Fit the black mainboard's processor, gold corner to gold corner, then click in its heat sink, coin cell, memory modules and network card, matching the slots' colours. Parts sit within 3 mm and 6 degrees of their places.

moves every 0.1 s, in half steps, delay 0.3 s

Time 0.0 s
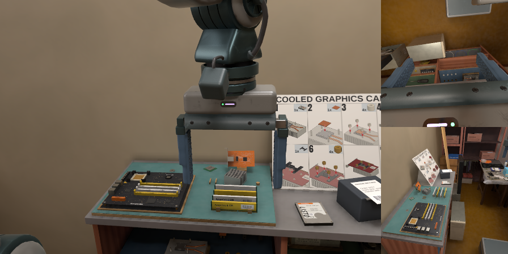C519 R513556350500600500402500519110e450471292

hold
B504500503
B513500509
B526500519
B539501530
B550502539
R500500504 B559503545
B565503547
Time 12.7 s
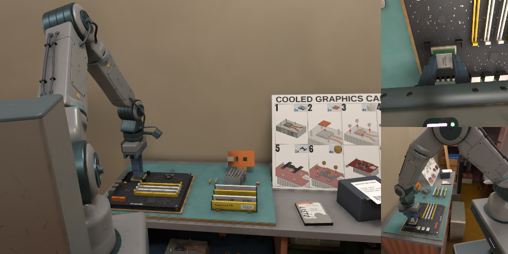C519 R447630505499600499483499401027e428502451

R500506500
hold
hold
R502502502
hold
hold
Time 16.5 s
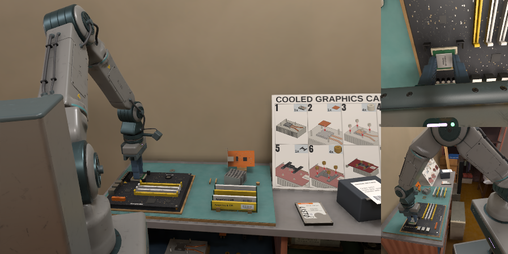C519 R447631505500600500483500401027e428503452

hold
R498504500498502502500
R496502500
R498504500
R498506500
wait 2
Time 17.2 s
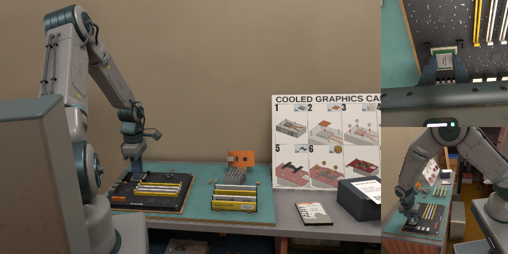C519 R447631505500600499483499402027e428503452

R498498500
R498494500
hold
R498496500
hold
hold
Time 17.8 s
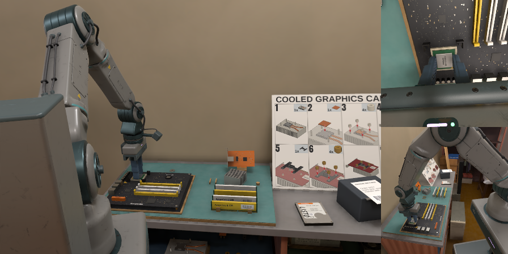C519 R447631505499600499483499402027e428503452

R502500500
R504504500
R502506500
R502506500
hold
hold
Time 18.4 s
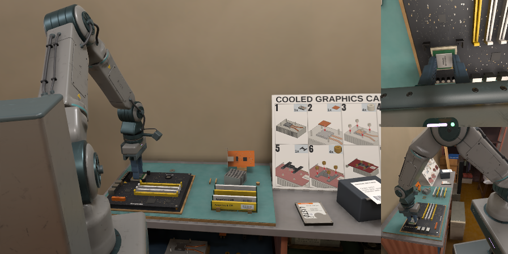C519 R447631505499600499483499401028e428503452

R502504498
R502502498
R502504496
R500506498
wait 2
R500502500
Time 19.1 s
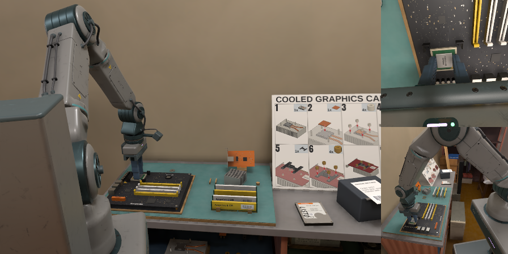C519 R447632505499600499483499402028e429503452

R500502502
R500502502500498500500
hold
hold
R500498500
R500494500
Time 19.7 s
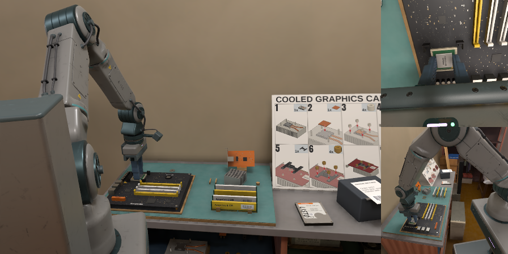C519 R447632505499600500483499401028e429503452

R500492500
hold
hold
hold
R500502500
R500502500500502500500
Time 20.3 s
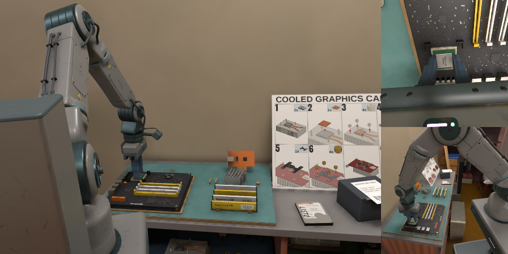C519 R447631505499600500484499401028e429502452

R500504500
R500506500
hold
hold
hold
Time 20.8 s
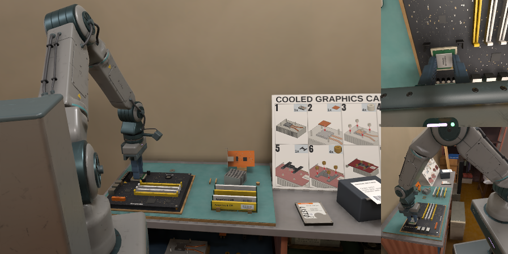C519 R447631505499600500483499402028e429503452

R500500500500500500510
R500500500500500500506
hold
hold
hold
hold
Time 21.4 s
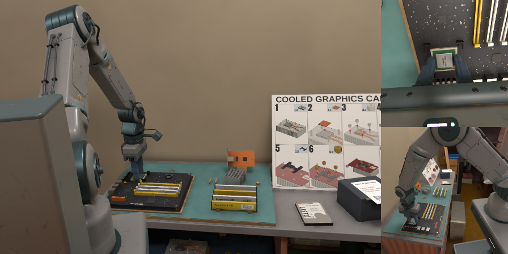C519 R447632505499600500483499402033e429503452

R508482498
R520464496500502500500
R552456494500506500500e518478482
R580464491500510500500e534484488
R604478489500512500500e550494498
R612490487500514500500e558500504
R616498489500514500500e560508510
R616502489500514500540e562514510
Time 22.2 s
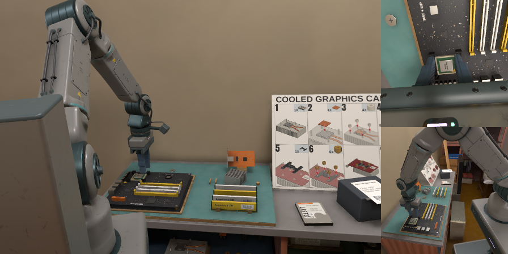C519 R456624504500600500479500402034e432499449

R616502487500514500540e562516510
R616502487500514500520
R614500489500514500500
R614502489500514500500
R616500489500514500500
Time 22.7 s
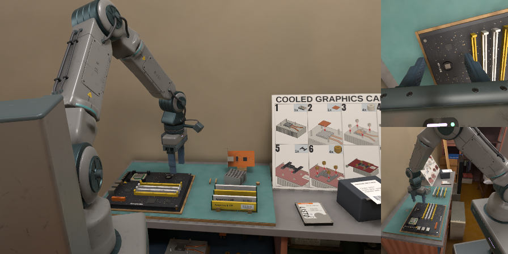C519 R485623501499600500468499405074e448501451

R614500489500514500500e560532508
R610502489500514500500
R598504491500512498500
R576508493500508498500
R548512494500506500500
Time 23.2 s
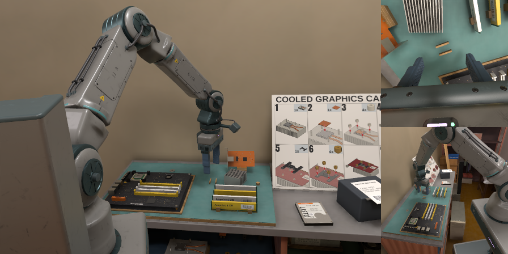C519 R512624499498600500457499410074e464507453

R522512498
hold
hold
hold
hold
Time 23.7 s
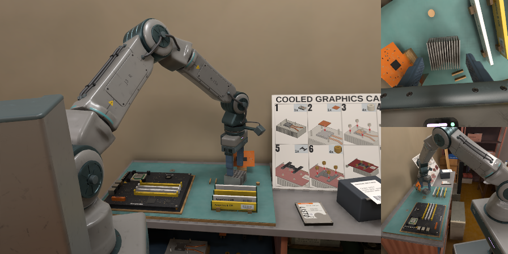C519 R531626497498600500450499413074e474514454

R498514498
R498528498
R498534498
R500528500
hold
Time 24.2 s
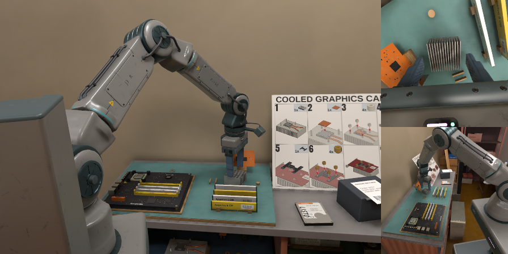C519 R531628496498600500450499413074e474514454

R500506500
hold
R500500500500500500466
hold
hold
hold
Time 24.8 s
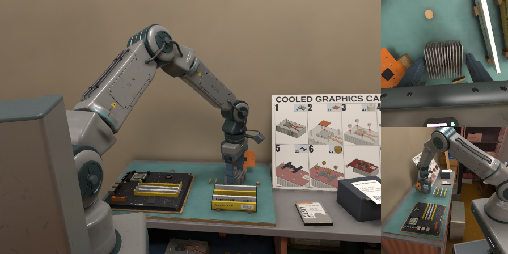C519 R531632496498600500450499413074e476517455

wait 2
R494480500500502500500
R484460502500506500500
R456444504500518498500
R428444507500530498500e430454495
R400458511500540500500e414456497
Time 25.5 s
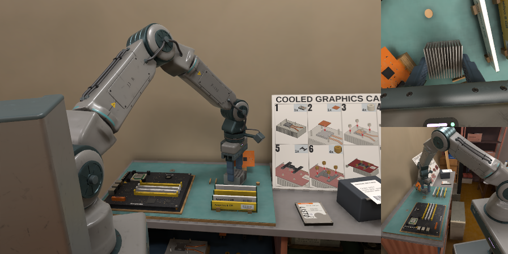C519 R530630497498600500449499414058e475517455

R388476511500546502500e412466499
R384492511500548502500
R384498513500548500500
R382500513500550500500
R382500511498550500500
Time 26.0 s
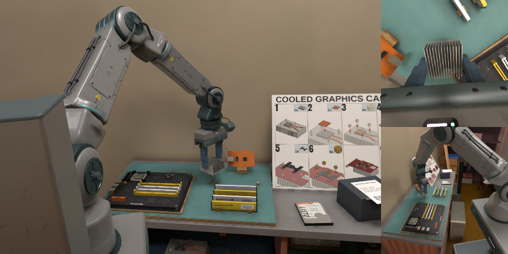C519 R509620499499600500425499433058e459506453

R382500511498550502500e410496495
R384500513500548502500
R382502513500548500500
R384500513500548500500
R388502511500548500500
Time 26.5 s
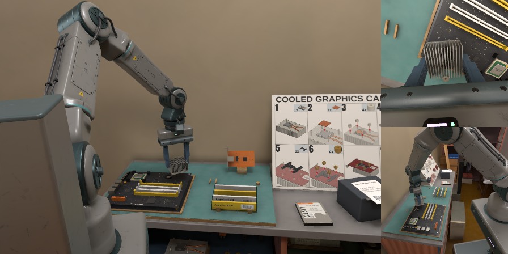C519 R483620502499600500406499467058e437502453

R400502511500544500500e424510485
R424508507500532502500e440514492
R450512506500520502500e464514498
R478510502500510500500e486508500
R494504502500504500500
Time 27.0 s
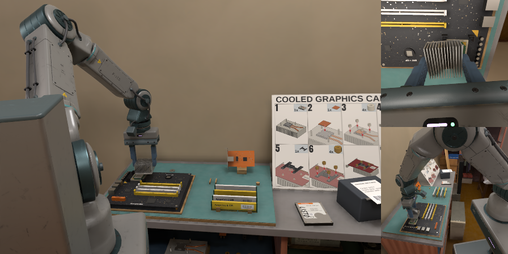C519 R454621505500600500400500507058e416503449

hold
R500498500
R500498500
R500500500
R502504502
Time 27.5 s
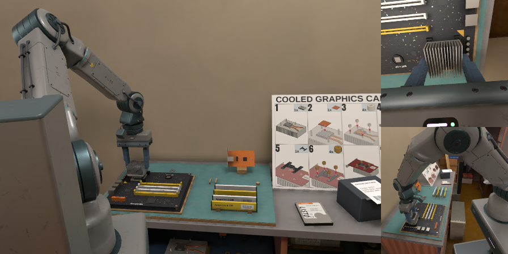C519 R448623505499600500401499517058e412505449

R502508502
R500508500
R500508500
R500508500
R502510500
R500510500
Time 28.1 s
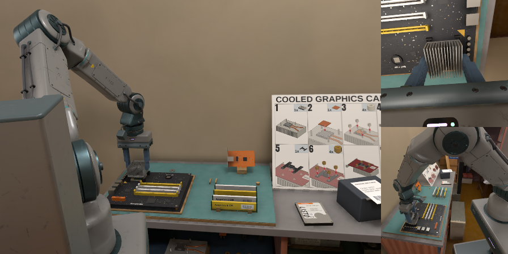C519 R448624506499600500401499517058e412506450

R500508500
R500510500
R500514500
R500516500
R502520500
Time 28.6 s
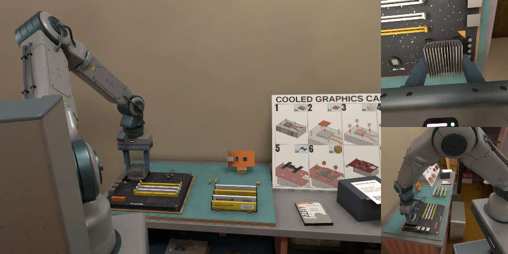C519 R448626505499600500401499517058e412507450

R500524500
R500526500
hold
hold
R500512500
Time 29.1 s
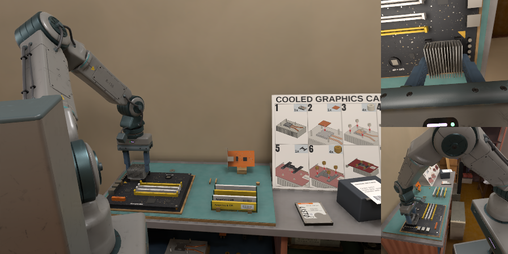C519 R448626505499600500401499517058e412507451

R502500500
R502496500
hold
hold
R502498500500500500513
R500500500
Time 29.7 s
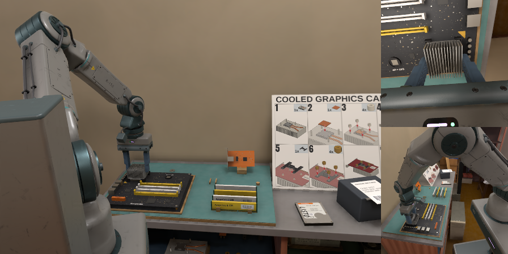C519 R448626505499600500401499517058e412507450

hold
hold
R500500500
hold
hold
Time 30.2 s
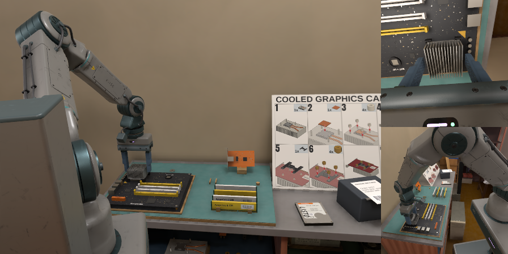C519 R448626505499600500401499517071e412506450

R502480500
R506456502
R518430512
R536424522e512482488
R562452540
R582492555498500500464
R592532561
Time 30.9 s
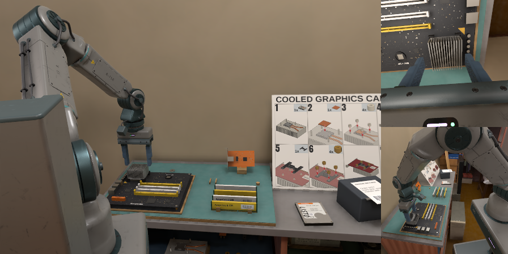C519 R449618506499600500401499517071e413503448

R586554559
R570570549
R554578538
R532572524e526558536
R516552512e510540522
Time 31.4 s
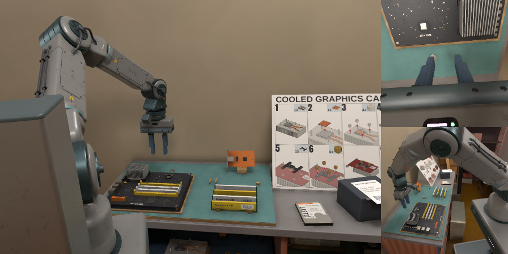C519 R468618519499600499401499517035e424512458

R504528504
hold
hold
hold
hold
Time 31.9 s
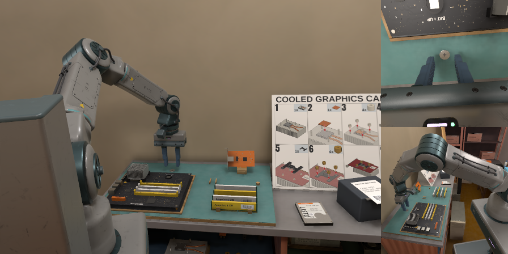C519 R476632524499600499401499517035e431524466

hold
R498510500
R498520498
R498524498
R500520500
hold
